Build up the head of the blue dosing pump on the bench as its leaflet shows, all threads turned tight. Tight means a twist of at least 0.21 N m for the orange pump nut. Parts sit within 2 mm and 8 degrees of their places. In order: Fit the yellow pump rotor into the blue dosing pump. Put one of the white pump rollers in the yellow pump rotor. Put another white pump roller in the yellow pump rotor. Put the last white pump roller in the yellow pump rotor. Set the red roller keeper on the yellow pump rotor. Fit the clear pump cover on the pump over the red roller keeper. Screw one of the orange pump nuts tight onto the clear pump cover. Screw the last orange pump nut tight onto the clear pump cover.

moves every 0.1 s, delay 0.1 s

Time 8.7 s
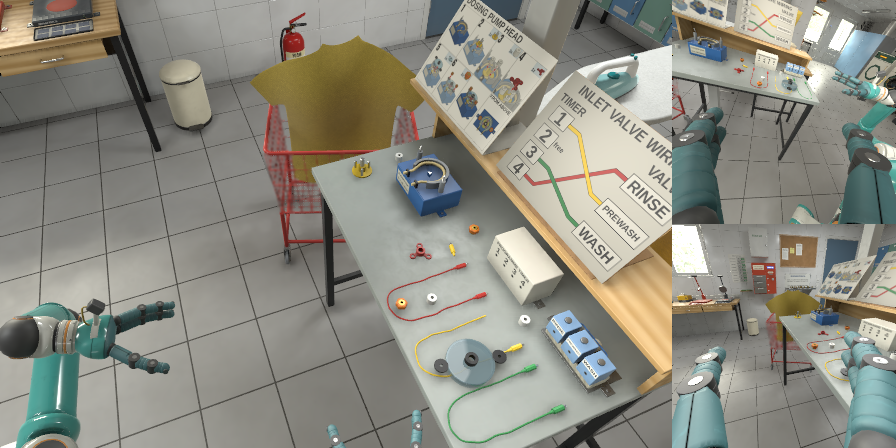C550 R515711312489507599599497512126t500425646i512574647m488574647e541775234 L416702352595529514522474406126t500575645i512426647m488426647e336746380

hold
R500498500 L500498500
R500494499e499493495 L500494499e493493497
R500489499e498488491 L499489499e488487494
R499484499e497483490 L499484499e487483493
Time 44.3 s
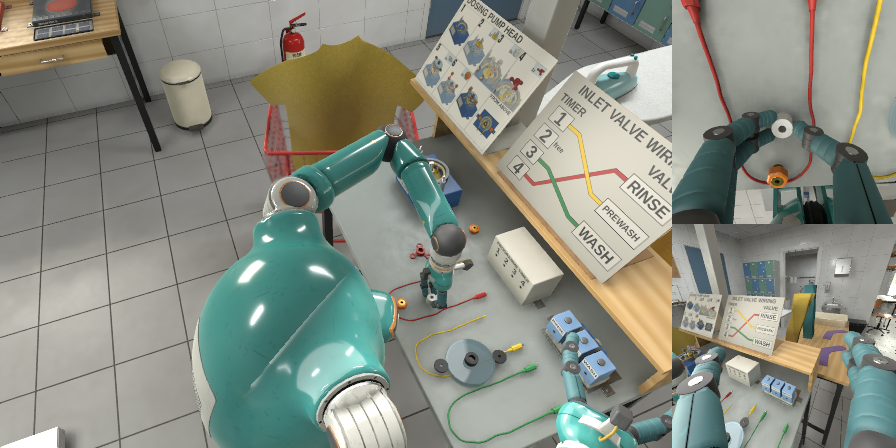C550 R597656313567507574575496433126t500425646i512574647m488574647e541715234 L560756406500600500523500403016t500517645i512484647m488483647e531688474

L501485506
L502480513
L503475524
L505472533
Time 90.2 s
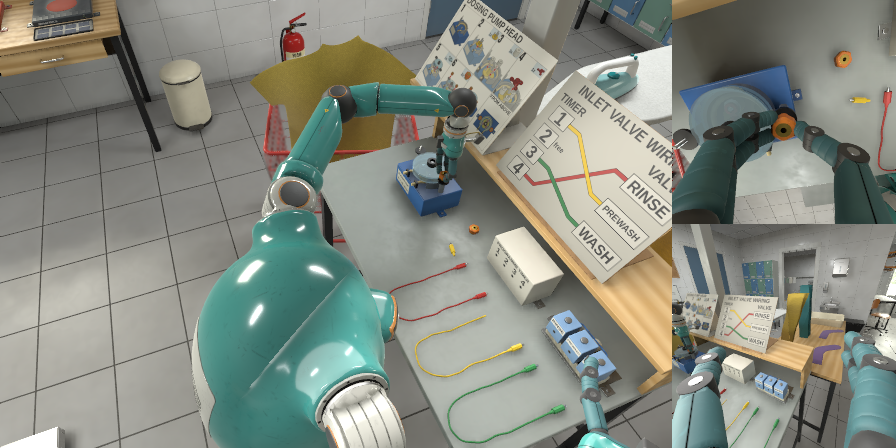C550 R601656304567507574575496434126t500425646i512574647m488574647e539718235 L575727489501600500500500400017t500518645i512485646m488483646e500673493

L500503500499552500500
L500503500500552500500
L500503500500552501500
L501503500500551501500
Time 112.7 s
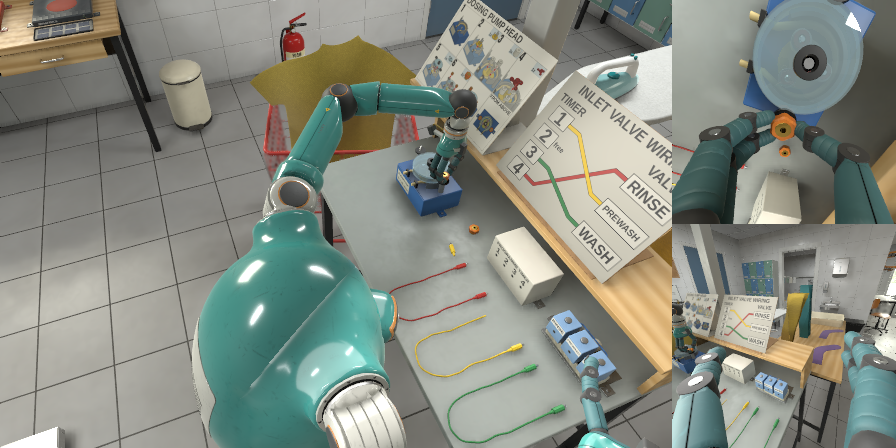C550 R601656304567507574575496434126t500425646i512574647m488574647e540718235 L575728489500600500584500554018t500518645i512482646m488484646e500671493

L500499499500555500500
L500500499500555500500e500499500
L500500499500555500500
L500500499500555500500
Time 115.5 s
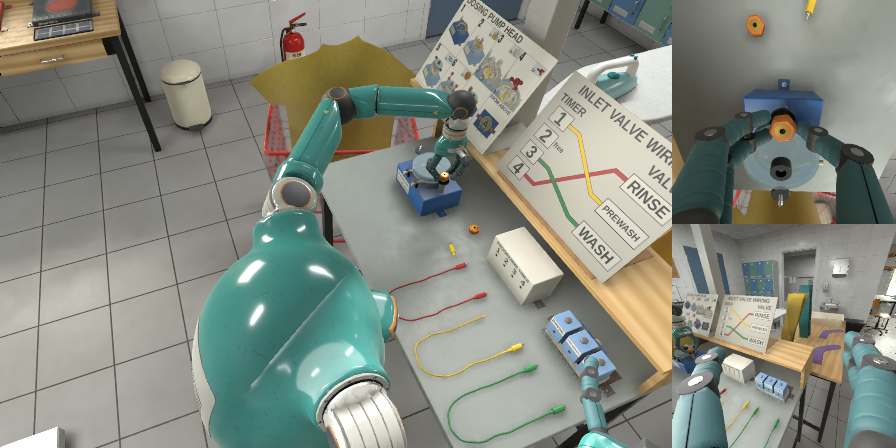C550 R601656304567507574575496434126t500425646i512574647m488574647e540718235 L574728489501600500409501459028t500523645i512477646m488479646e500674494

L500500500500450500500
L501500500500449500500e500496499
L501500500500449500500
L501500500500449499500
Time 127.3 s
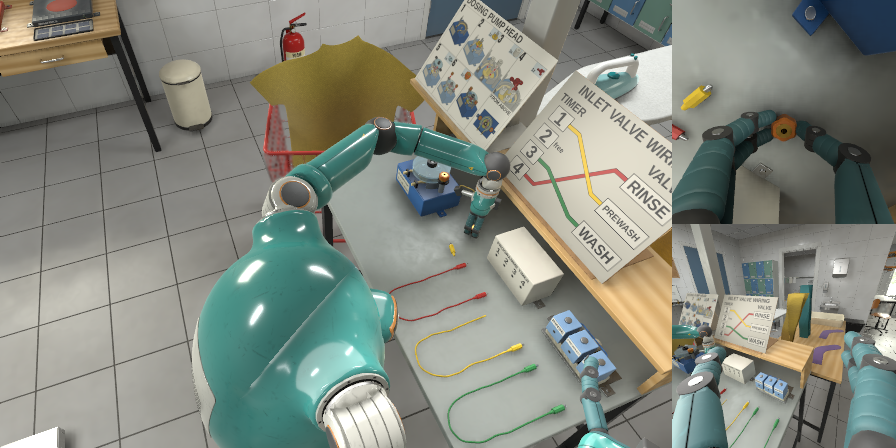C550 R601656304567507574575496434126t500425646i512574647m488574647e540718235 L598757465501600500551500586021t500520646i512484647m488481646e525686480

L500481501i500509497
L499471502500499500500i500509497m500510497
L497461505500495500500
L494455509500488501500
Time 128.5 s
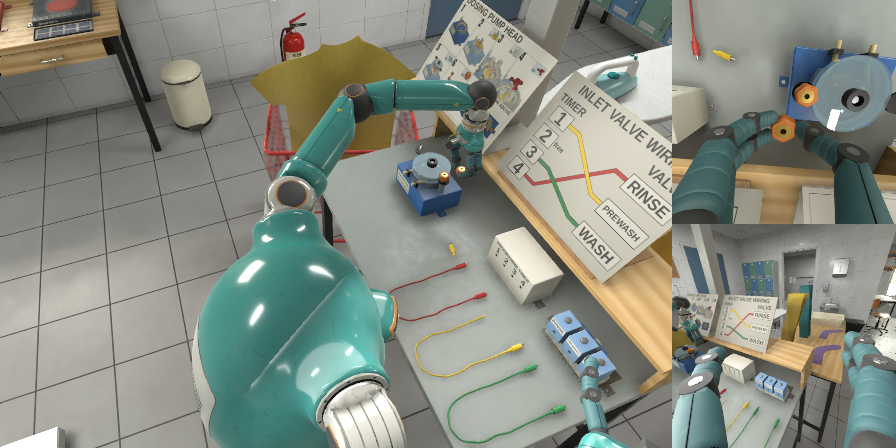C550 R601656304566507574575496434126t500425646i512574647m488574647e540718235 L583719488500600500451500587018t500518645i512486646m488482646e508668489

L472496543500454501500e476492507
L472500543500456501500e478495506
L474503540500463500500
L476507537501471500500
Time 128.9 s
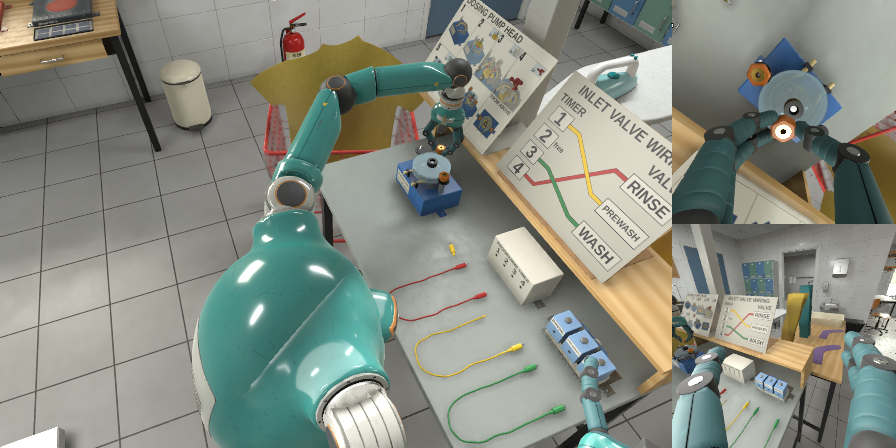C550 R601656304567507574575496434126t500425646i512574647m488574647e540718235 L571716507500600499407500536018t500518645i512486646m488482646e498665493

L481509528501482500500
L487508519500492500500
L493507511
L497506506
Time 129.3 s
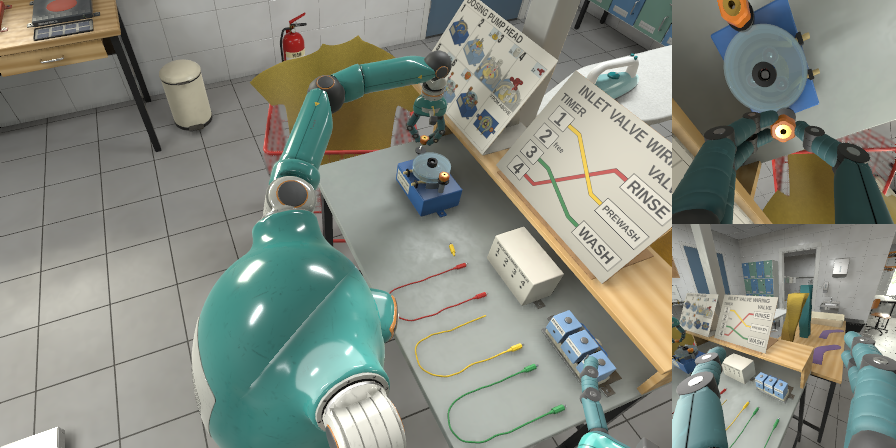C550 R601656304567507574575496434126t500425646i512574647m488574647e539718235 L562719520500600500400500507018t500518645i512486646m488482646e492667495

L499504502501500500500
hold
L500501500
hold
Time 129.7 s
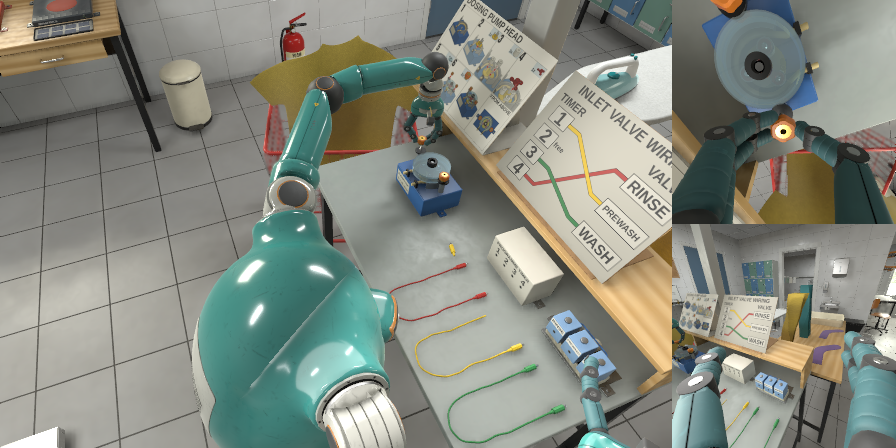C550 R601656304567507574575496434126t500425646i512574647m488574647e539718235 L562721521500600500400500506018t500518645i512486646m488482646e492667495

hold
hold
L501503500
L502506500
L502509500
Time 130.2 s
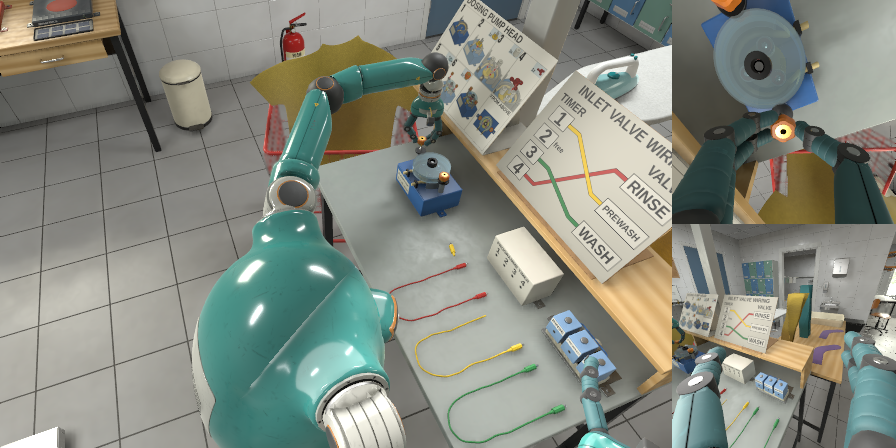C550 R601656304567507574575496434126t500425646i512574647m488574647e540718235 L562722521500600500400500506018t500518645i512486646m488482646e492667495

L501510500
L500509499
L500506499
L500504500
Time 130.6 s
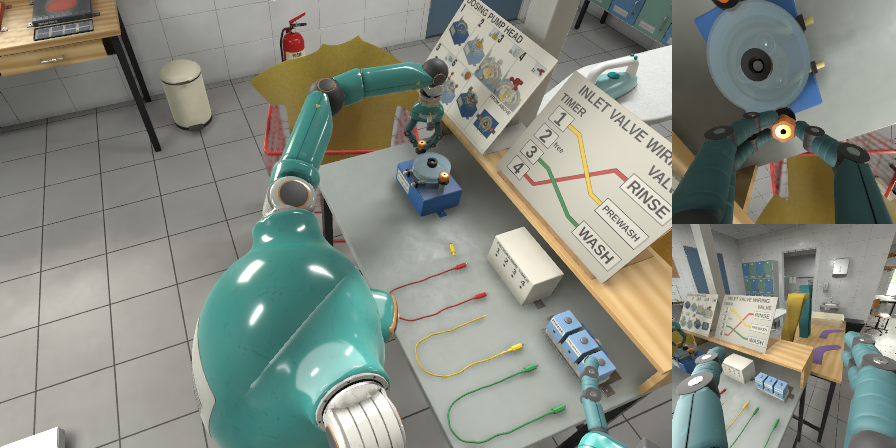C550 R601656304567507574575496434126t500425646i512574647m488574647e540718235 L562726521500600500400500506017t500518645i512486646m488482646e492669495

L500502500499500500500
hold
hold
L501501499500508500500t500482492i500511495m500515494
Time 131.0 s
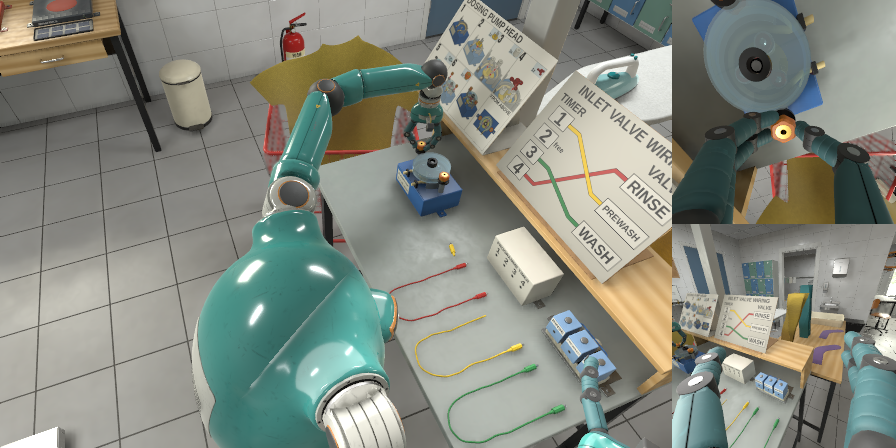C550 R601656304567507574575496434126t500425646i512574647m488574647e539718235 L562727521500600500400500506017t500518645i512486646m488482646e492669495

L501501499500517500500t500480491i500513495m500517494
L501501500500528500500t500479491
L501501500500538500500m500517494
L501501500500545500500
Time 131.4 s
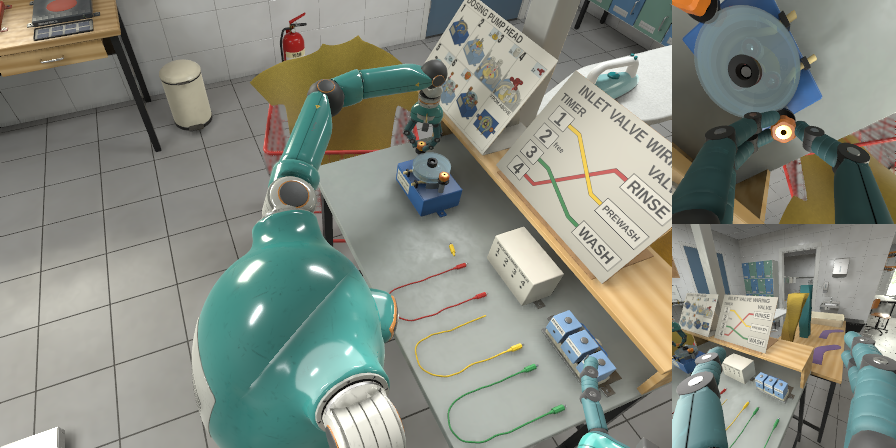C550 R601656304567507574575496434126t500425646i512574647m488574647e539718235 L562727521500600500405500530016t500518645i512487646m488483646e492670495

L501501500500550500500
L501501499500552500500
L502501499499552500500
L502501499499552500500e503500500
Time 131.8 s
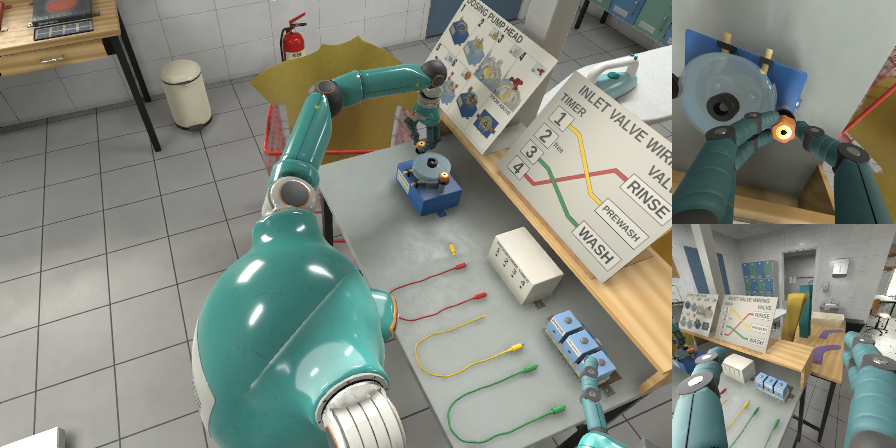C550 R601656304567507574575496434126t500425646i512574647m488574647e539718235 L562727522500600500447500585016t500518645i512488646m488483646e492670496

L502501499500552500500
L502501498500552499500
L502501498499552499500
L503501498499552500500
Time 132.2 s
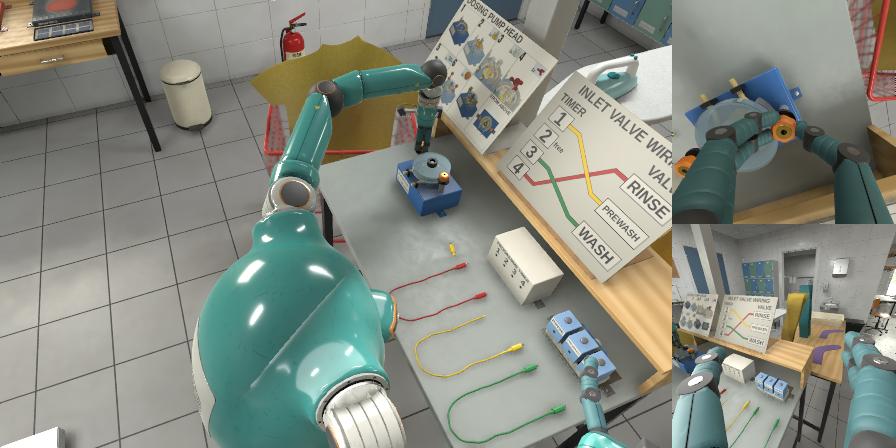C550 R601656304567507574575496434126t500425646i512574647m488574647e540718235 L562727522500600500521500598016t500518645i512488646m488483646e492671496

L503501497500553500500
L502501497500553500500
L502501497499552500500
L502501496499552500500e502500500
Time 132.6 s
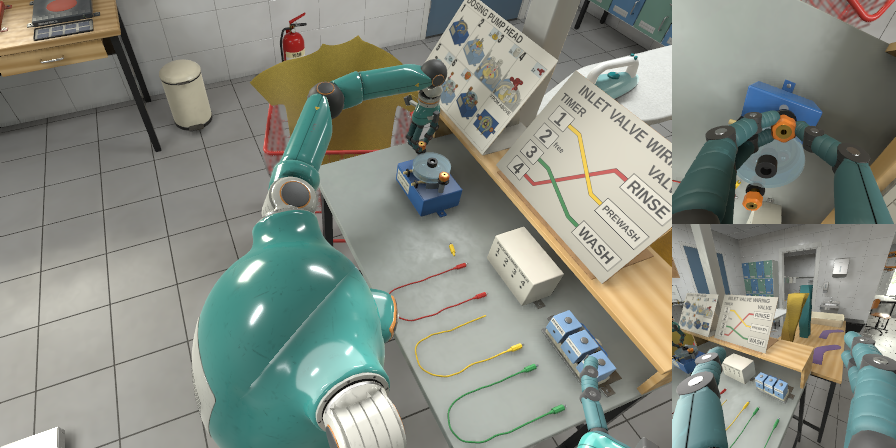C550 R601656304567507574575496434126t500425646i512574647m488574647e540718235 L562727522500600500584500555016t500518645i512487646m488483646e492672496

L502501496500552500500e501499500
L501501496500553500500e499499500
L501502496499553500500
L500502496499552500500
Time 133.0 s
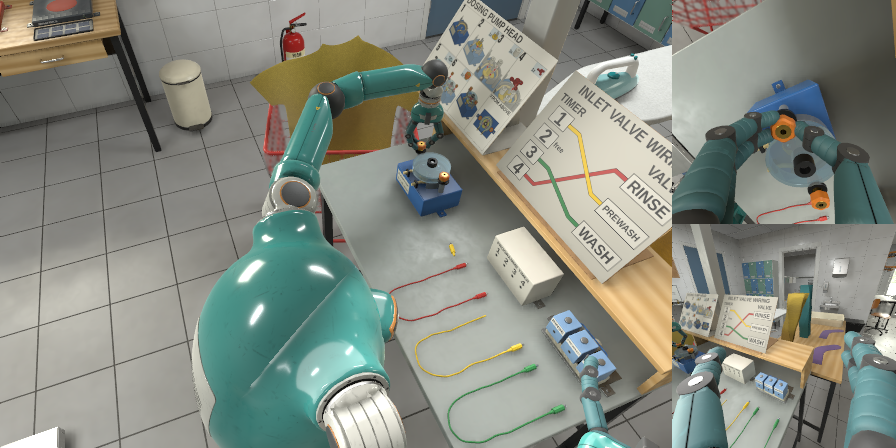C550 R601656304567507574575496434126t500425646i512574647m488574647e540718235 L562727522500600501598500480016t500518645i512487646m488483646e492671496

L500502496499552500500
L500502496499552500500
L499502497499552500500
L499502497500552500500
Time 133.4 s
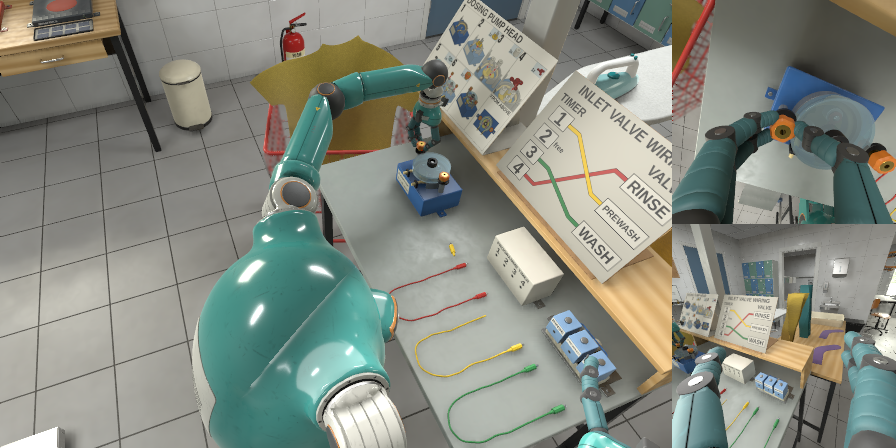C550 R601656304567507574575496434126t500425646i512574647m488574647e540718235 L563727522501600500557500418016t500517645i512487646m488482646e492672496

L499502498500552501500m500519493
L499502498499552501500
L499502498499552500500
L499502499499552500500e499498500
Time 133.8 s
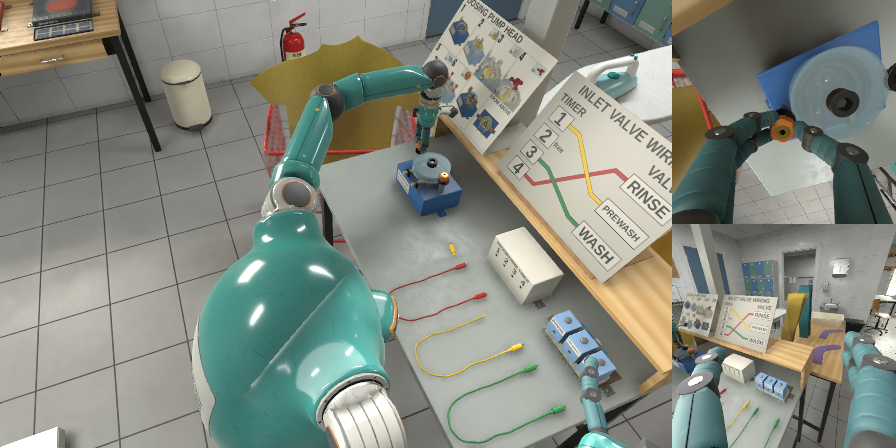C550 R601656304567507574575496434126t500425646i512574647m488574647e540718235 L563727521500600500483500401016t500517645i512486646m488482646e492673496

L499502499499551500500
L499502500500542500500
L499502500500531500500
L500501500500518500500
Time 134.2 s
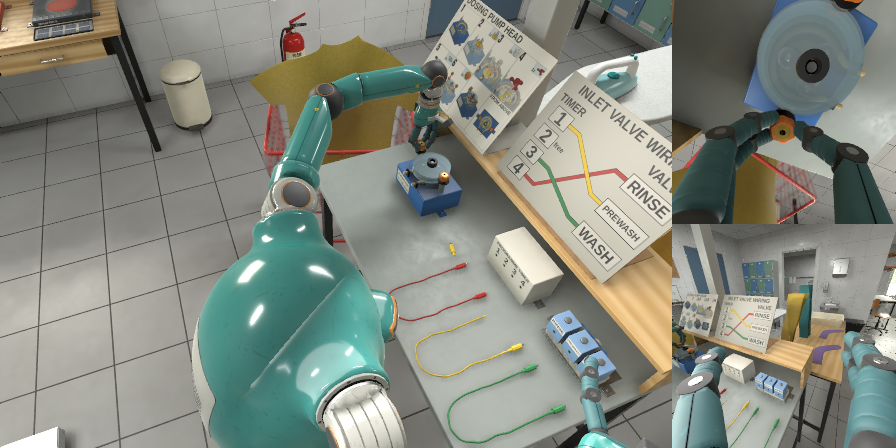C550 R601656304567507574575496434126t500425646i512574647m488574647e540718235 L562727521501600500422501437016t500517645i512487646m488482646e492673496

hold
hold
L500502500499499501500t500485494i500509497m500514495
L500502500499497501500t500495498i500503499m500505498
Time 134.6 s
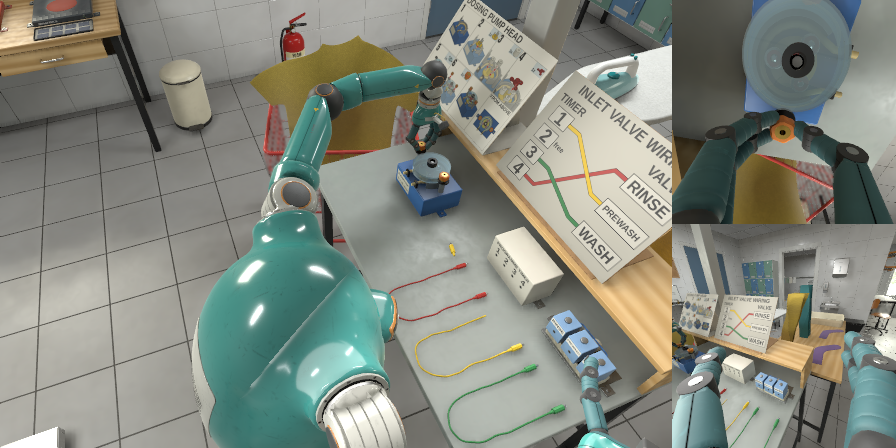C550 R601656304567507574575496434126t500425646i512574647m488574647e540718235 L562727521501600500414501450016t500517645i512487646m488482646e491673496

L500502500500495500500t500501500i500499500m500499500
L500502500500493500500t500502500i500498500m500498500
L500501500500485500500t500503500i500497500m500497500
L500501500500476500500t500504500i500496500m500496500
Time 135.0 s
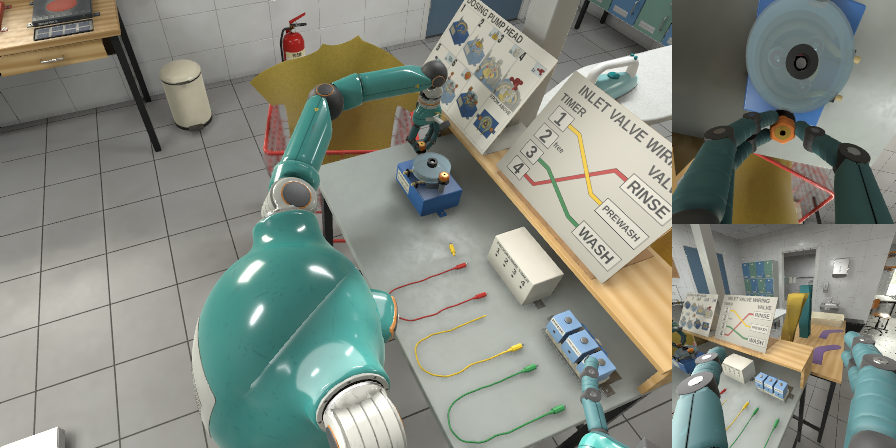C550 R601656304567507574575496434126t500425646i512574647m488574647e540718235 L562727521501600500417500444019t500519645i512486646m488480646e492673496

L500500501500463500500t500507500i500489500m500494500
L500500501500452500500t500505500i500488500
L500500500500446500500i500490500m500499500
L500500499500445500500i500497500
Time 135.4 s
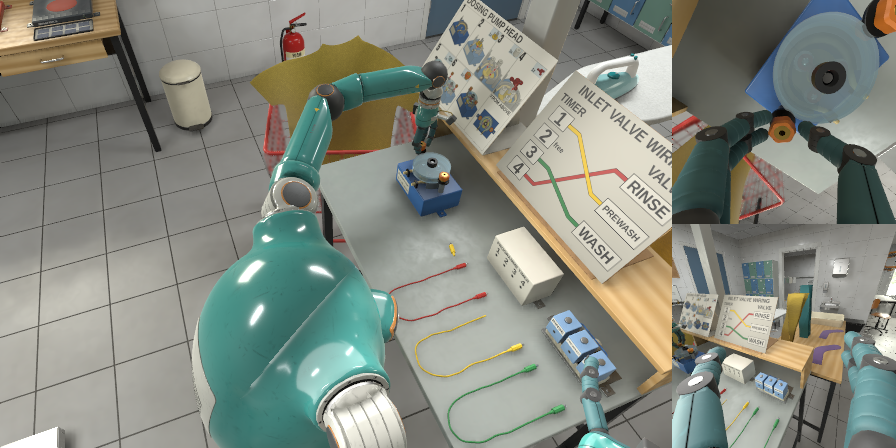C550 R601656304567507574575496434126t500425646i512574647m488574647e540718235 L562727521501600500457500410033t500525645i512477646m488474647e492673496

L500500500500445501500i500501500
L500500500500446501500e501496499
L501500500501446500500
L500500500501445500500
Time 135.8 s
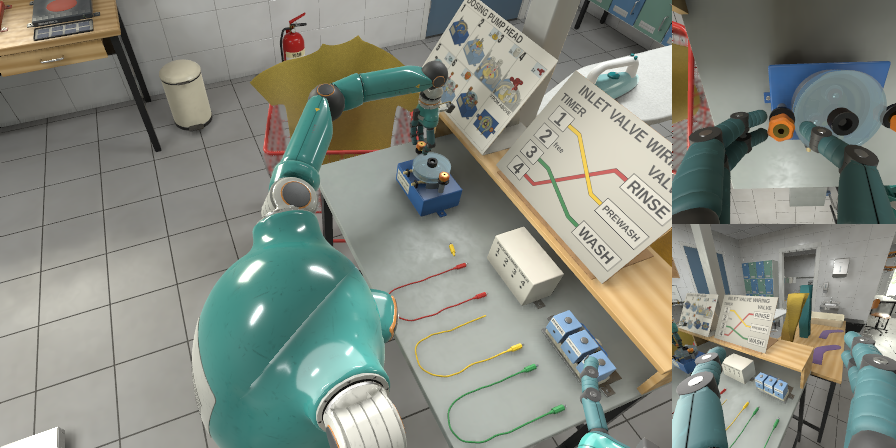C550 R601656304567507574575496434126t500425646i512574647m488574647e540718235 L562727521500600499538499407034t500526645i512474646m488475647e492672496

L500500500500445500500
L500500501500445500500
L500500500500445500500
L500500500500446500500
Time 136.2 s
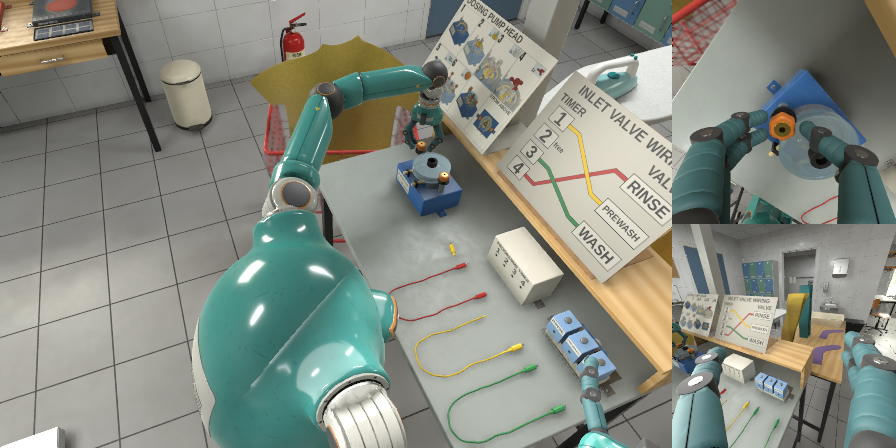C550 R601656304567507574575496434126t500425646i512574647m488574647e540718235 L562727521500600500594500466034t500526645i512475646m488475647e492672496

L500500500500446500500
L500501500500445500500
L500501500500445501500e502497499
L500500500500445501500
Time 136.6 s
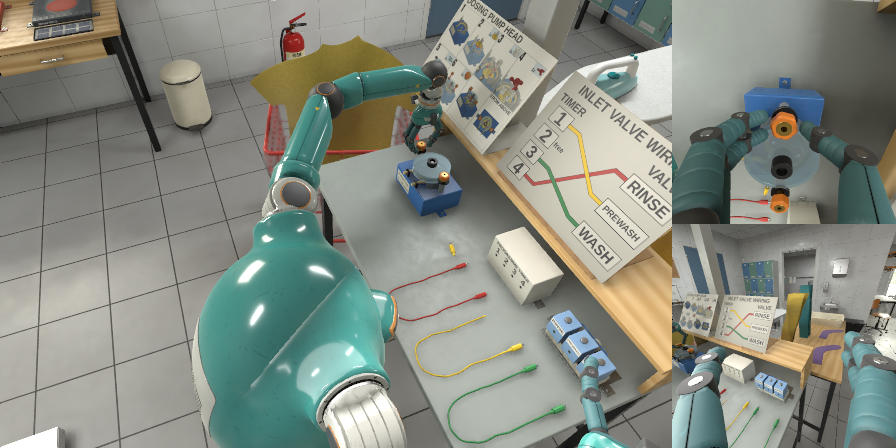C550 R601656304567507574575496434126t500425646i512574647m488574647e540718235 L562727521501600500589500546034t500526645i512475646m488475647e492672496

L500499500501445500500
L500501500501446500500
L499500501500446500500
L500500500500445500500
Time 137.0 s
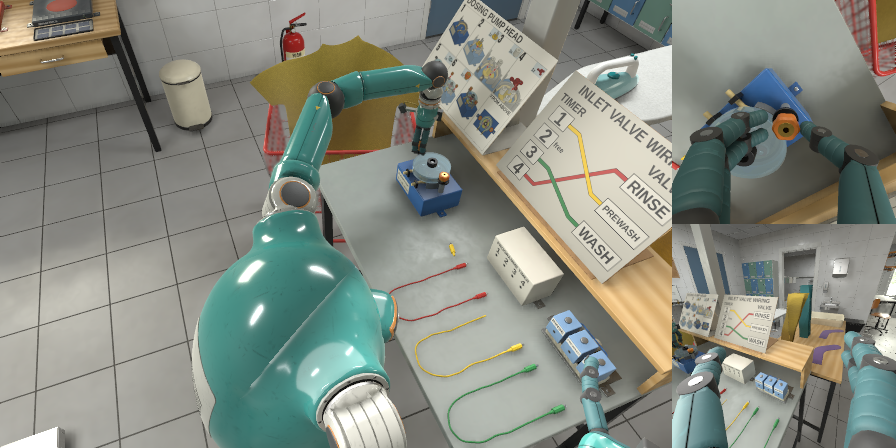C550 R601656304567507574575496434126t500425646i512574647m488574647e540718235 L562727521500600500527500596034t500526645i512475646m488475647e492671496

L500500500500445500500
L500500500500446500500e500495499
L499500500500445500500
L500500500500445500500
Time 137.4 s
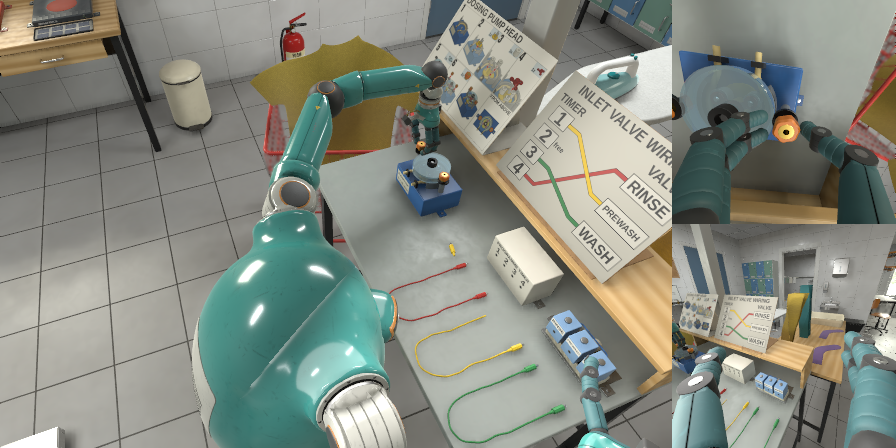C550 R601656304567507574575496434126t500425646i512574647m488574647e540718235 L562727521500600500447500585034t500526645i512475646m488475647e492670495

L500501500500445501500
L500500500500448500500
L500500499500459500500
L500500500500472500500
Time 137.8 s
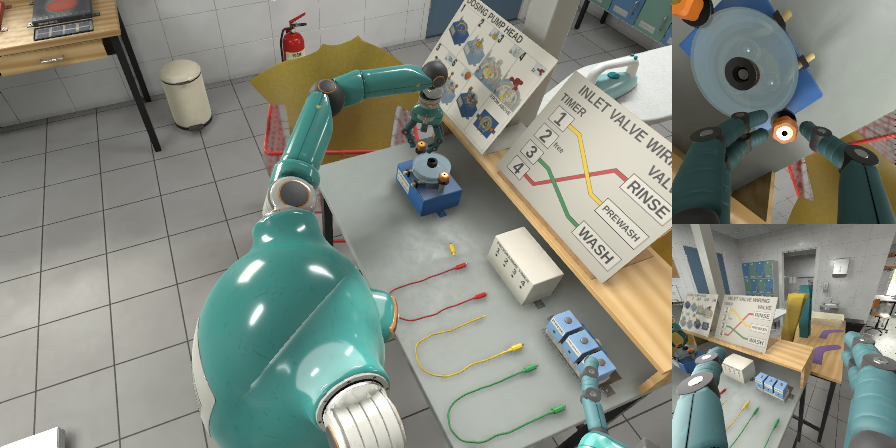C550 R601656304567507574575496434126t500425646i512574647m488574647e540718235 L562727521500600500401501512034t500526645i512475646m488475647e492669495

L500500500500485500500
hold
hold
L499499501500502500500t500497500i500503500m500504500
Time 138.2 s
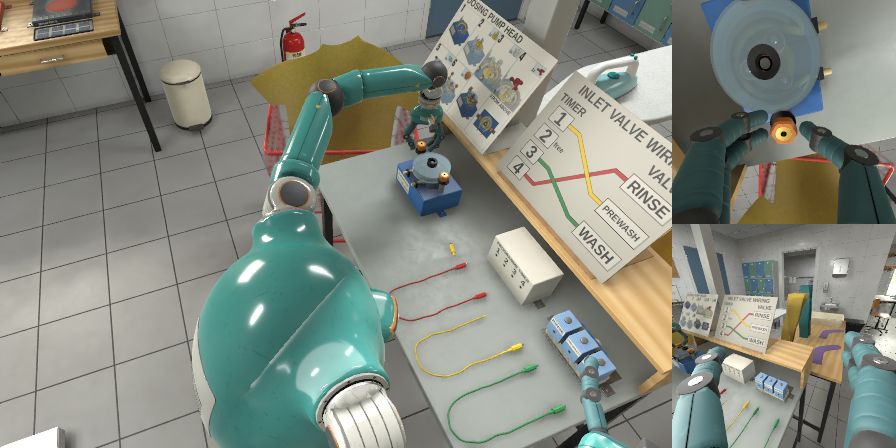C550 R601656304567507574575496434126t500425646i512574647m488574647e540718235 L562727521500600500400500493034t500526645i512475646m488475647e492669495

L498499503501502501500t500489500i500511500m500511500
L499499502501502501500t500494500i500505500m500504500
L500500500500503500500t500495499i500504499m500505499
L500500500500504500500t500489495i500508497m500509496
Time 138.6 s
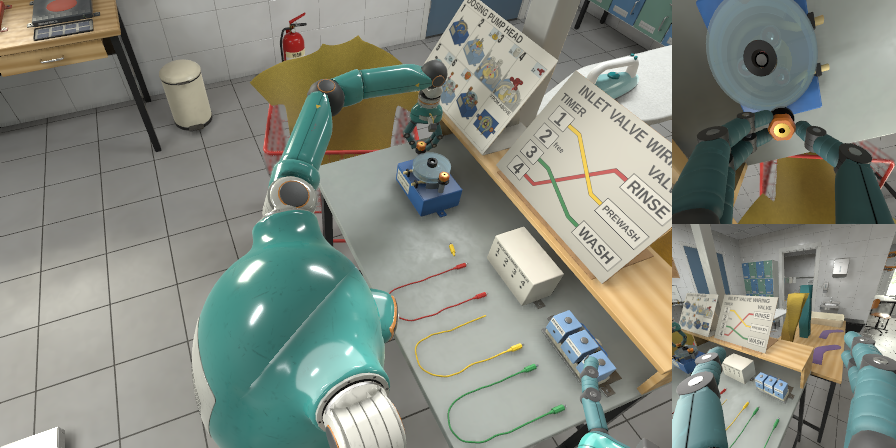C550 R601656304567507574575496434126t500425646i512574647m488574647e540718235 L562727522499600500400499495021t500520645i512481646m488481647e492669495

L500500500500506500500t500481492i500514495m500515495
L501500500500512500500t500481492i500514495m500514495
L501499500499520500500t500481492i500515495m500514495
L500499500499535500500t500487495i500511497m500509497
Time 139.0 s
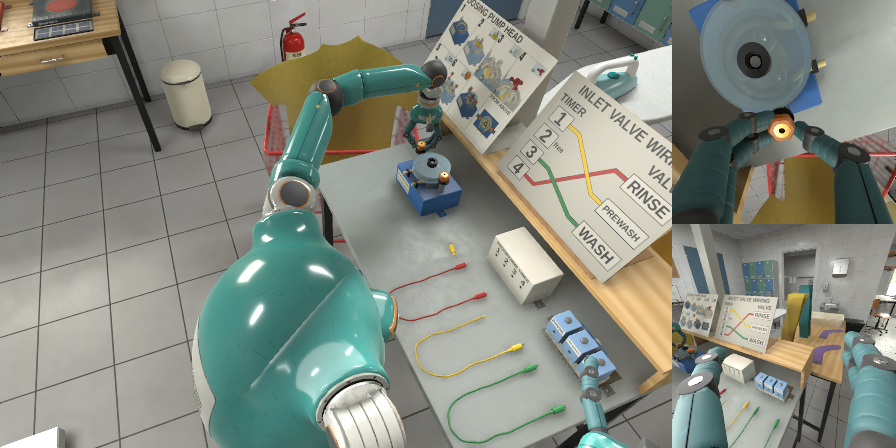C550 R601656304567507574575496434126t500425646i512574647m488574647e540718235 L562727522500600501400500507017t500518644i512482645m488484645e492670495

L500499500500548500500i500510497m500508497
L501499500500553500500
L500500500499554500500
L500500500499555500500e502499500
